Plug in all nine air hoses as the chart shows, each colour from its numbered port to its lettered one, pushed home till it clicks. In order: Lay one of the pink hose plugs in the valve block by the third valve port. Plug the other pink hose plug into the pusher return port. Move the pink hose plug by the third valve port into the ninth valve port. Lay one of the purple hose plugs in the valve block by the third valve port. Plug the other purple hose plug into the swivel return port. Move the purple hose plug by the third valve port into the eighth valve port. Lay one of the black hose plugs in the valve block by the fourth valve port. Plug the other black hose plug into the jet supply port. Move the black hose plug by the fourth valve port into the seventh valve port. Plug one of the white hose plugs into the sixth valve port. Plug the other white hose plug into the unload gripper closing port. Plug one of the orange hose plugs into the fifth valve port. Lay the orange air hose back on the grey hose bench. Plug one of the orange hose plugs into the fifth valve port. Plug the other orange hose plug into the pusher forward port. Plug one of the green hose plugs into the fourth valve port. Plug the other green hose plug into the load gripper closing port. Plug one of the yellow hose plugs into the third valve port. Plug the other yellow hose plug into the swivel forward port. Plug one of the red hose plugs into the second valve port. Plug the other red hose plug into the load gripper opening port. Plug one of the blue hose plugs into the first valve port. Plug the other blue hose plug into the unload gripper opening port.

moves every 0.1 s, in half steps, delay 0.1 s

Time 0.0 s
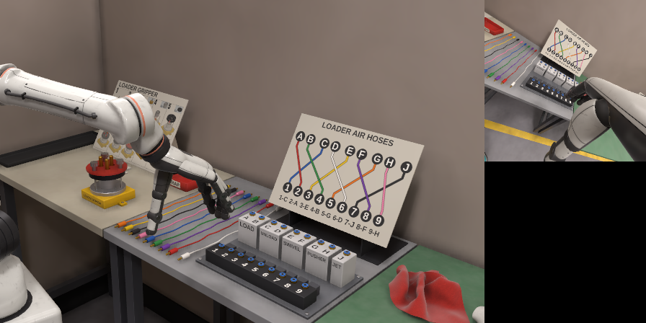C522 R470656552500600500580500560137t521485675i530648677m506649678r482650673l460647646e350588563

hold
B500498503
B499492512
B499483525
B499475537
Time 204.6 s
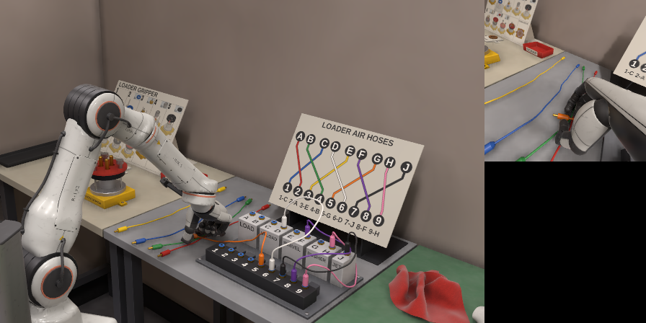C522 R469725655469593518551500586005t525548655i525585657m509562605r486557594l469555585e424597557

Rt500503500i501494499
Ri501494500
Rt500499500i499500500
Rt500504498i500496498m500500498r500500499l501500499
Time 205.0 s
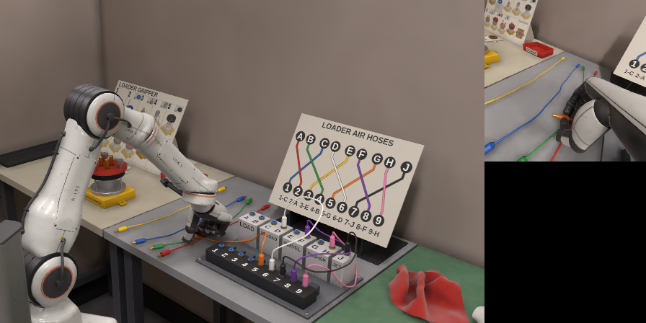C522 R469724655469593518551500586000t525550655i526580658m509562606r486557594l469555585e424597557

Rm500500497r500500498l501501498
Ri501495498m500500497r500500497l501501497
Rt500504498m500500498
R500498498t500505498i501495497m500500498r500501498l500500498
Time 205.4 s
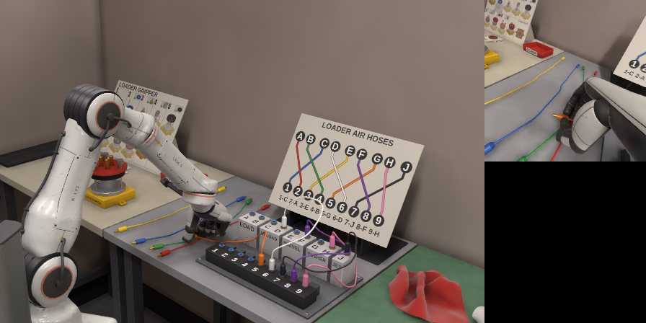C522 R469724655469593518551500586000t525551655i526580657m509562602r486557591l470556582e424597557

Rt500506498i501494497m500500498r500501498
R502480496502500498500
R506454494506502494500t500507497i501493497m500500498r500500498l500500499
R514426492508502486500t501508497i502492496
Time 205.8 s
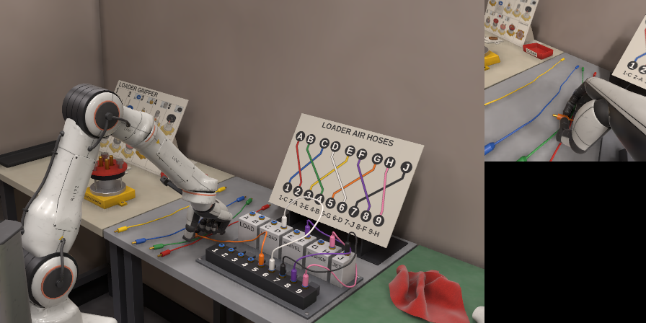C522 R470720655471594521552497586000t524551655i526580657m509562600r486558589l470556581e421595554

R524410492510502478500t501508496i502491495m500500498r500500498l501501498
R534398496510502470500t501509496m500500498
R542396499508502464500t501510496i501490495
R550396501505502460500t501510495r499501499l500500499
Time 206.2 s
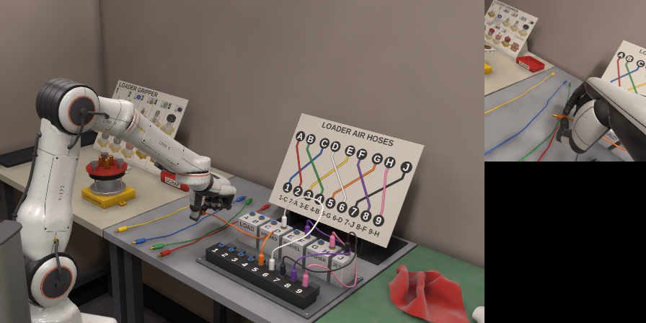C522 R478699655493596528551480584000t525551655i526580657m509562598r486558587l470557579e411590543

R554398503505502458500t501511495i502489494m500500499
R558402503503504458500i502488494
R562406499499508458500t501512494i502488493r500500499
R564414491497510460500
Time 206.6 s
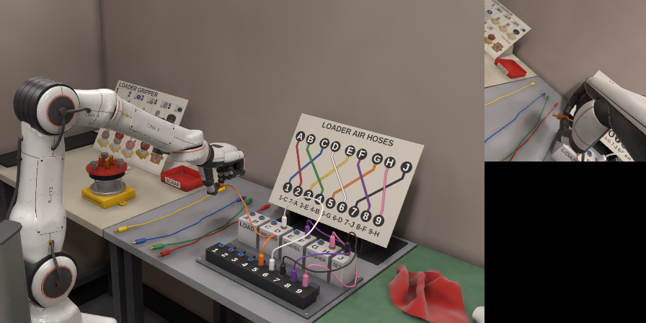C522 R493677655524593529544463582000t525551655i526579657m509562597r486558586l469557578e404589536

R562430481496510464500t502513494i503487493m500500499
R562438475494512464500t502514493i503486492l501500499
R568442463490516464500
R575446451488520464500
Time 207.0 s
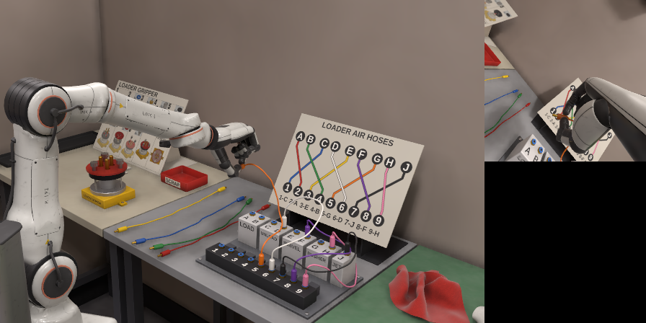C522 R508662649550584522540455580000t525551655i527579657m509562596r486558586l470557577e402588533

R581452439484522466500t501516492i502485491m500500499r500501499
R579462435480524468500
R579472429478526470500t502517491i504484490m500500498r500501498l500501499
R577480427476526472500
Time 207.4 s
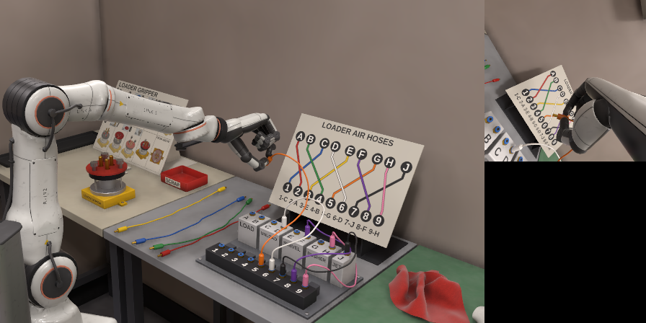C522 R527653634570571500544457579000t525551655i527579657m509562595r486559585l470557577e402588533

R579486425474528476500t502518491i502483489
R583496423472528478500
R585510425470528482500t503518491i494483489m500501499l501500499
R585530429470528486500t506519490i491484489r500501499
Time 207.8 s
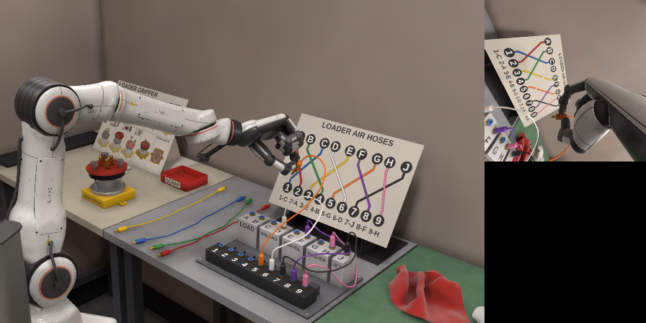C522 R545651616577557472553466577000t521553654i536578657m509563594r486559584l469558576e409589539

R571562451468524492500t508520489i495481487
R554594475464518496500
R534612498464512500500
R518618510468506502500t507524487i505479487m500500499r499500498l500500499
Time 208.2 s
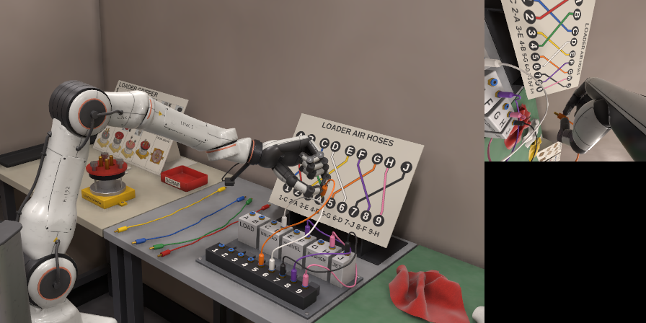C522 R558668608572545448564484575000t525551656i526579658m509563593r486560583l470558575e423595551

R506602514474502504500
R502588510480502504500t505525486i505478486m500500498l500501499
R502570506486500504500
R500554502492498504500t505523487i505479487m500500498r500501498l500501499
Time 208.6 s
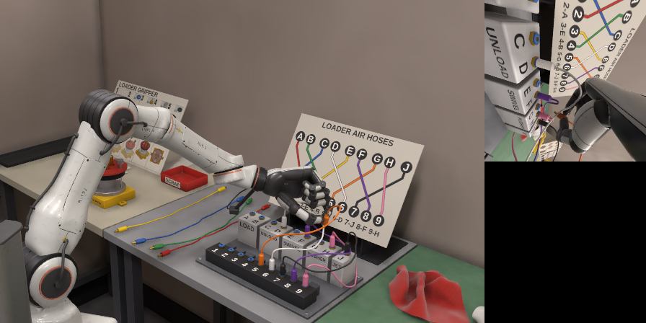C522 R560687610570539440566498575000t525551656i526579658m510563591r485560581l469559574e432602562

R498526498t504519490i503483490m500501498r500502497l500501498
R496506498500500502500t504515492i503487493m500501497
Rm500501499
hold
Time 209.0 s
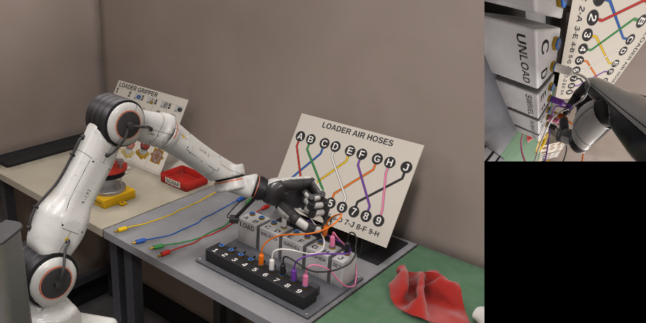C522 R559691610570539439566500576000t526551656i527579658m510564588r486561579l468560572e433603563

hold
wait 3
R498496498
hold
hold
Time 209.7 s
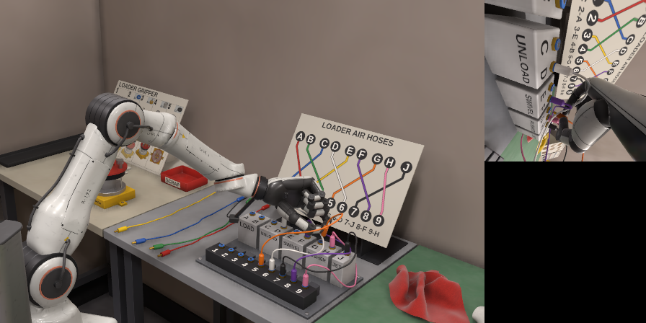C522 R559691610570539440565500576000t526551656i527579658m510565589r486561579l468560572e433603563

hold
R496500498
R494502500
R494504500
R496508500
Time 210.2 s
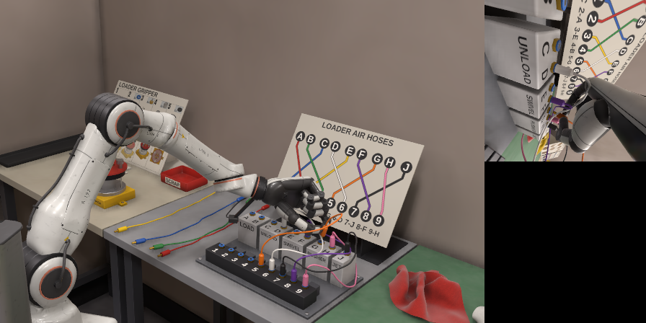C522 R559691610570539440565500576000t526551656i527579658m510565589r486561579l468560572e433603563

R498510498
R498510500
R498506500
R496502500
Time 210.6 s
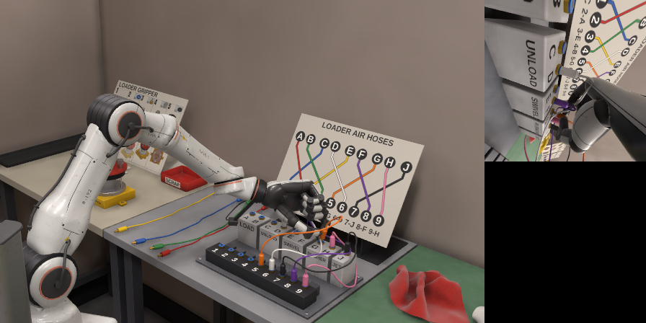C522 R559694610569539440566500575000t526551655i527579658m510565589r486561579l468560572e434604564

Rt502517491i502485491
Rt502519490i502482489
Rt502521488i502479487
Rt503523486i502476484
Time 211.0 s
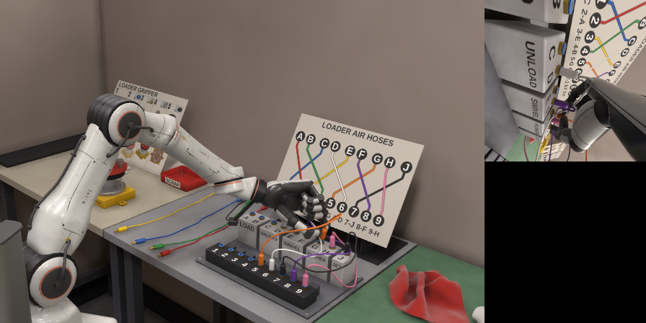C522 R559693610570539440565500576000t527553655i530580659m510565589r486561579l468560572e434604564

Rt504525485i502474482
Rt505527484i504473481
hold
Ri506474482
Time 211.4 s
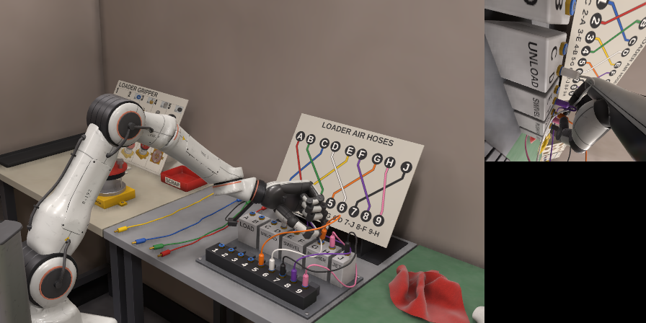C522 R558694610569539440565500576000t526552656i526580658m510565589r486561579l468560572e433604564

hold
hold
R500500500498500500500
R498504502494500504500
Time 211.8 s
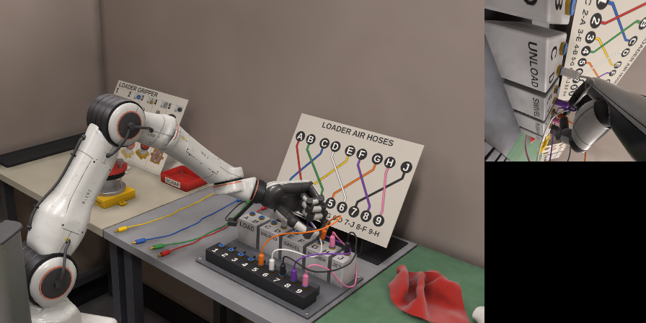C522 R559694610569539440565501576000t525552656i526580658m510565589r486561579l468560572e433604564

R496508504492500504500
R496512502
R496514498
R496518496
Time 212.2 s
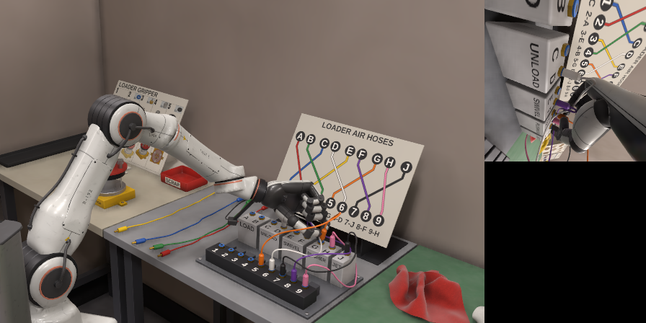C522 R558694610569539439565504576000t525552656i526580658m510565589r486561579l468560572e434604564

R494522496
R494526496t503527484
R494530496t503528483i506472481
R494530496
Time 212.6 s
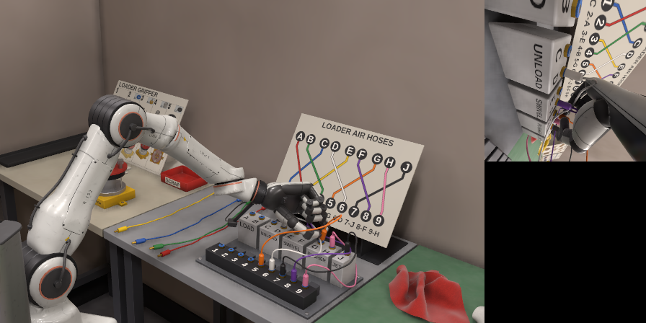C522 R558696610569539439565504576000t523552655i526580659m509565589r486561579l468560572e434605565

R494530496
R494530494
hold
hold
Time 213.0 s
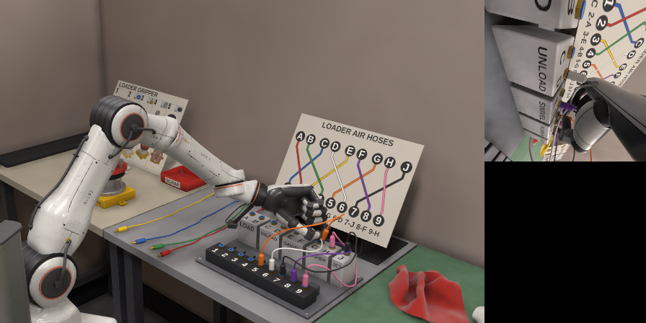C522 R559698610568541440565503576000t520555653i526582661m509564589r486561579l468560572e435605565

Rt508524487i506470478
hold
hold
R494518494t508523489i506470480
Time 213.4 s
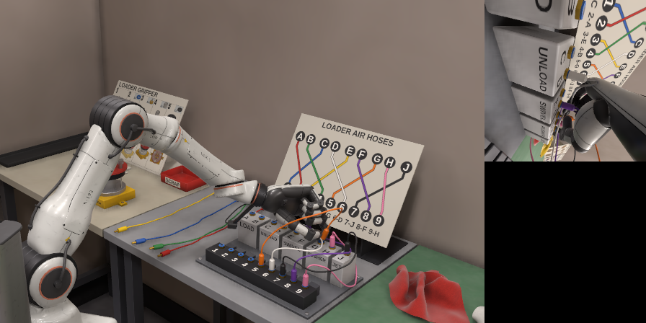C522 R558698610569541440565503576000t520557652i526582661m509564589r486561579l468560572e435605565

R496510496t508519491i505473482m500499502r500499502l501499501
R498500498t506506497i502486489m500499507l501498505
R498500498t505493502i500501494m500499510r500495509l502497509
R498502498t504489503i499506496m500497512r500498508l501497510
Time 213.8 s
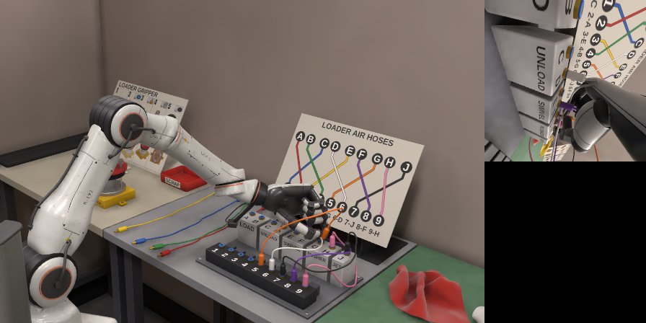C522 R559697610568541439565504576000t522554652i525582659m509563595r486559583l469557577e434605565

R498498500498500494500t503490502i499507497m500500506r500499506
R498492500502502492500t501494501i499505500m499500506r500500503
R498490498504502490500t500499500i500501500m499501507r500500503l501500502
R500490496504502490500m499501508r500500503
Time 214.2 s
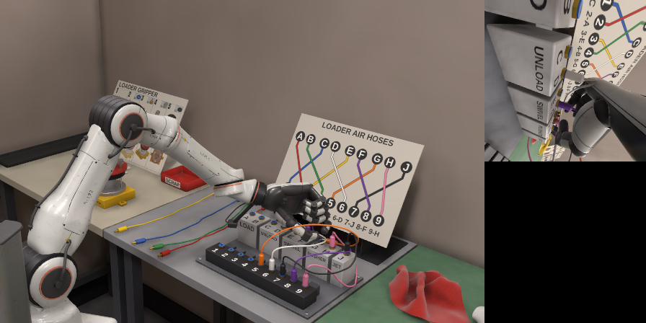C522 R559696611569539439566500575009t525545654i525589656m509561605r486557590l470556584e434605565

Ri500499500m500501504r500500503
R498496498m500501499
hold
Rm500500498r500500501
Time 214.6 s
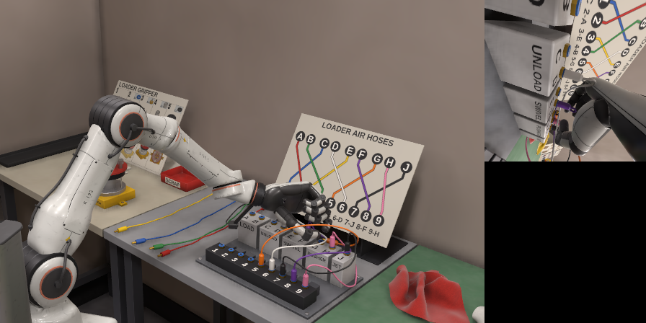C522 R559695610570538439566497575009t524546654i525589657m509562607r486557593l470556585e434605565

hold
hold
R488478508
R478458516504500504500
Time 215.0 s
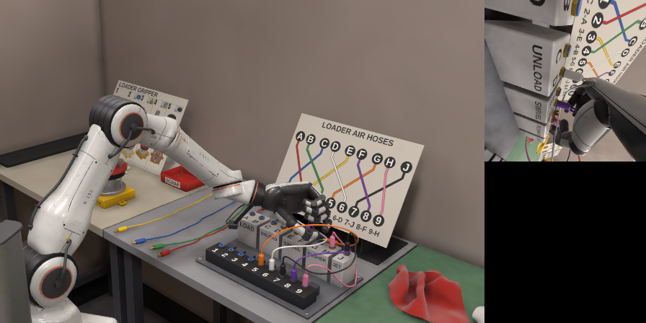C522 R558693611570538439566498575008t524546654i525588656m509562606r486557594l470556585e433604565

R478454516510502514500
R486462510516502526500
R494470504520502530500
R498472502522502528500
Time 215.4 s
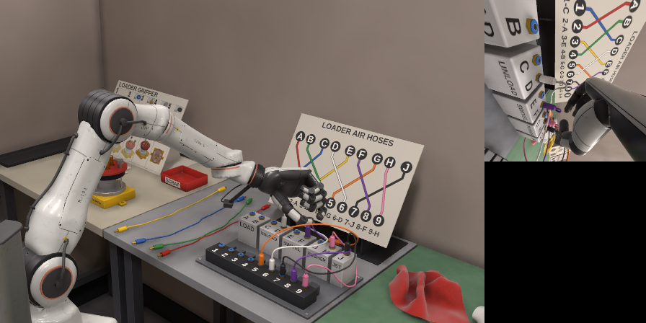C522 R555687614562554443567501574008t524546654i525588656m509562606r486557594l470556585e429600560

R500474500520502528500
R504476498518502528500
R508478494518504526500
R508482492518504526500
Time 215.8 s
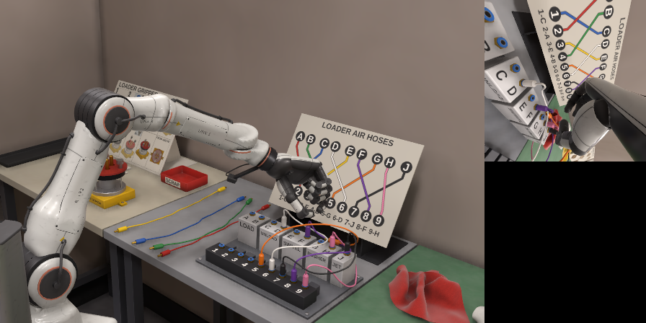C522 R555683614548572450568504573008t524546654i525588656m509562606r486557594l470556585e429599556

R512484490520502526500
R514486490520502526500
R516490488520502528500
R520492486522504532500
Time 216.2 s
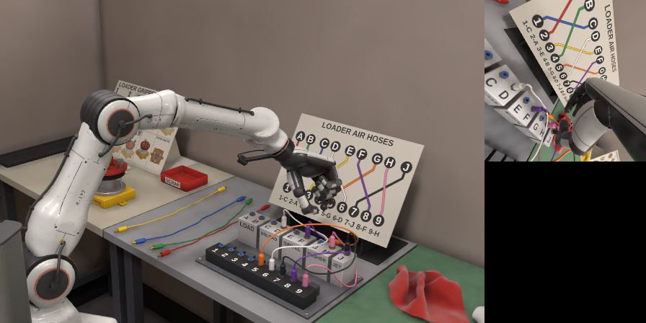C522 R557681613532587461568508573008t524546654i525588656m509562606r486557594l470556585e434600554

R524494482524504534500
R528498480526504538500
R526508482524504536500
R522520484522502532500
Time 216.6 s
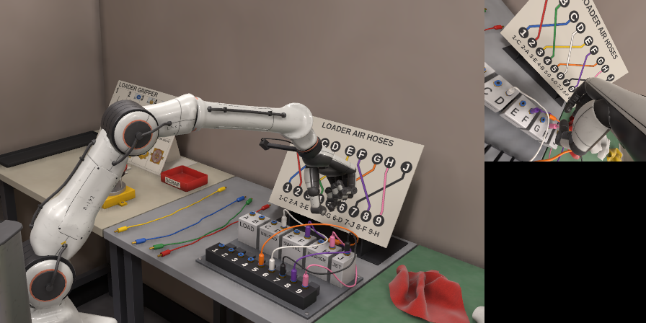C522 R561682610507597477567513573008t524546654i525588656m509562606r486557594l470556585e446607552

R512532490514502518500
R502536494
R496522498
R496506498
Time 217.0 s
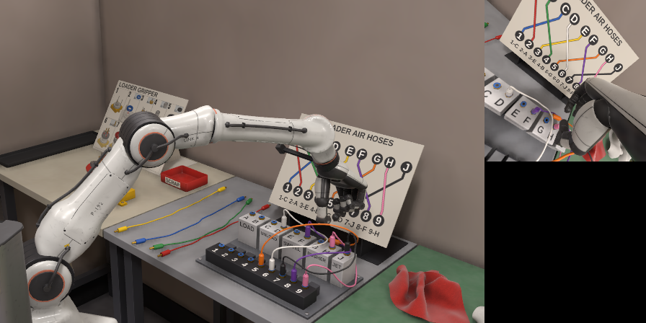C522 R563688610499599483567514573008t524546654i525588656m509562606r486557594l470556585e451610552

R498498498500500500500
hold
hold
R474486512
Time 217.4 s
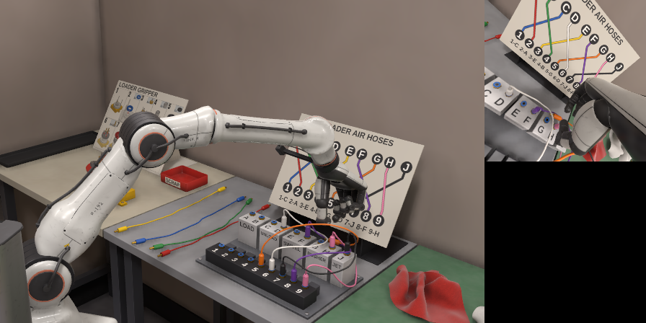C522 R563688610499599483567514573008t524546654i525588656m509562606r486557594l470556585e451610552

R448472525498500496500
R422462533492496486500
R404464535486494478500
R396472531482494472500
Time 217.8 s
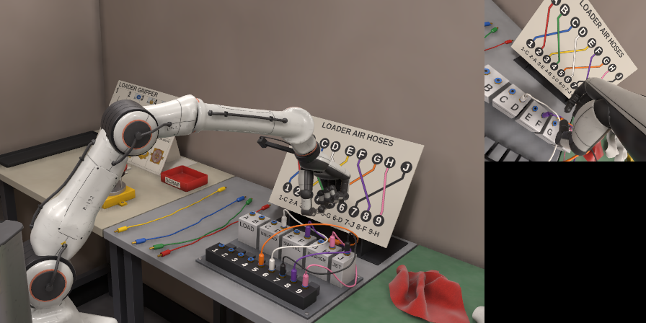C522 R548682616508597478566511574008t524546654i525588656m509562606r486557594l470556585e437601551

R396484521480492468500
R402494513480492468500
R412502507482492470500
R422508501482492474500
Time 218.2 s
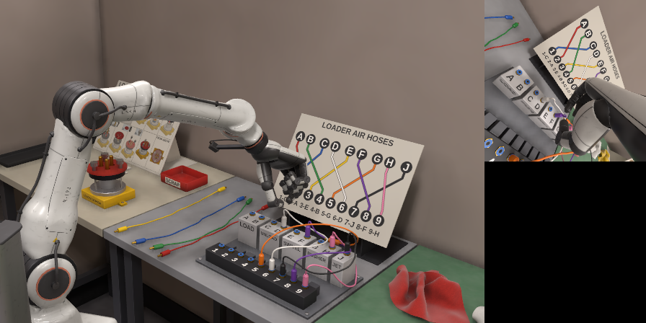C522 R529680619533588466564506576008t524546654i525588656m509562606r486557594l470556585e417592546

R428512497482494476500
R430516495482494474500
R430520491482494474500
R436528483482494474500
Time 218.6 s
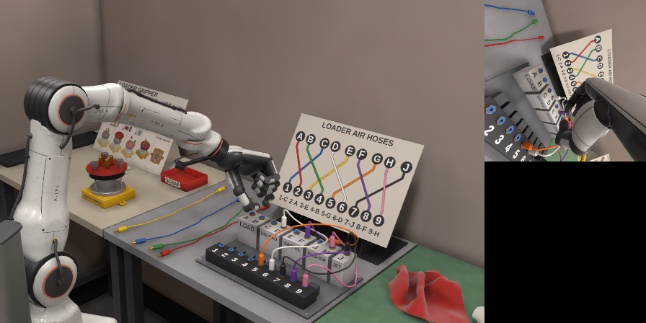C522 R515682618551575458561503579008t524546654i525588656m509562606r486557594l470556585e407589541

R444538473482494472500
R466548462482494472500
R487558452482496474500
R509566448482496474500
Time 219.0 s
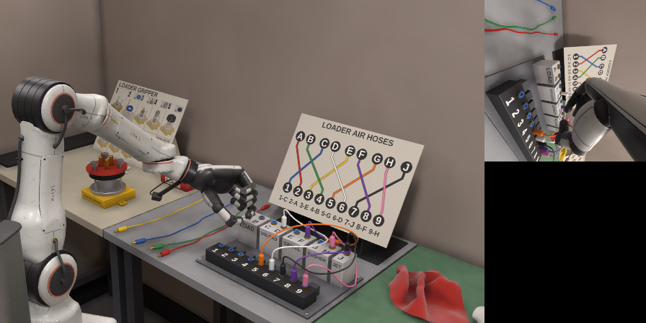C522 R507691610568557453557500582008t524546654i525588656m509562606r486557594l470556585e405589541

R525566448482496476500
R535562452486496480500
R537556460490496484500
R536548466
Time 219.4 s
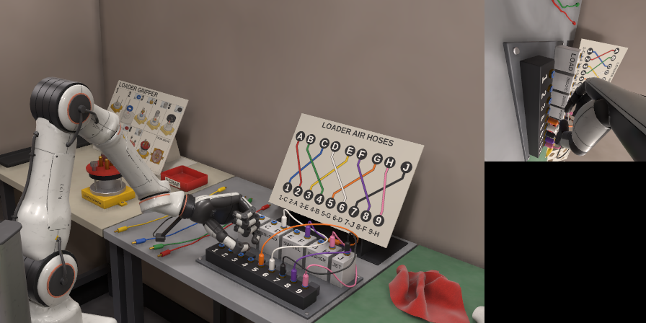C522 R514704600577541451554499584008t524546654i525588656m509562606r486557594l470556585e412592550

R530534474
R516516486498500498500
hold
R500498498
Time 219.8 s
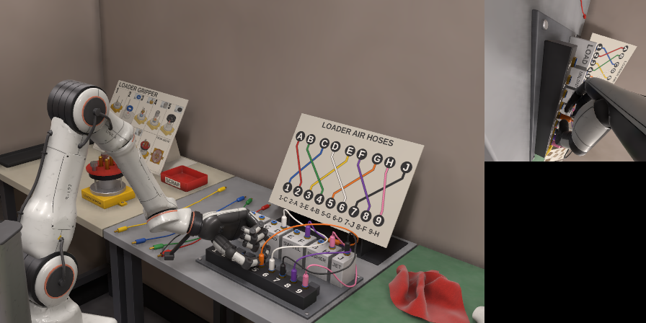C522 R518708597578539450554500584008t524546654i525588656m509562606r486557594l470556585e417594554

R500498498
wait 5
R502496498t500504500i500495500
R502492498
Rt500504500i500495500
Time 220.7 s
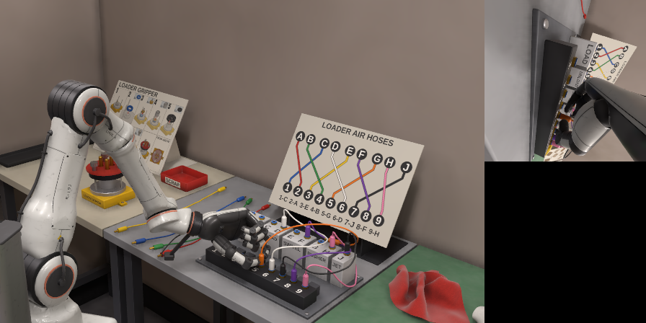C522 R519708597578539450554500584005t524548654i525586657m509562606r486557594l470556585e416594553

Rt500498500i501495500
R500498498i501495500
Ri501495500
R500490498i500498500
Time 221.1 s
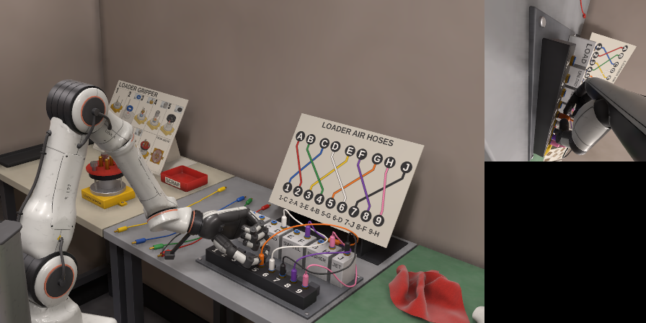C522 R519707597578539450554500584003t524547654i526581657m509562605r486557594l470556585e416594553

R500482500t501510496i501491495m500500498r500500498l500500498
R500478500t502520491i503483489m500499495r500500496l500500496
R500474500t503522490i504480487r500500496l501500496
R502452500t502521490i504481488m500500495r500500496l501501496
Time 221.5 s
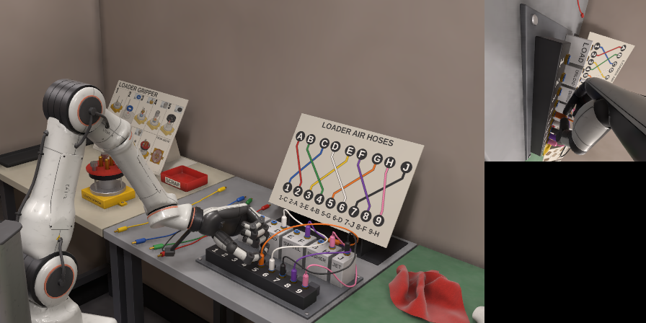C522 R519704597578539450554500584000t525551653i526578656m509561602r486557591l470556582e414592550

R502430500t502522488i504480486m500500495r500500496l501501496
R504408502t502521489i503482489m500500496r500501496
R506394502t502519491i503483491m500500496r500501496l500501497
R516390502m500500496r500501496l500501497
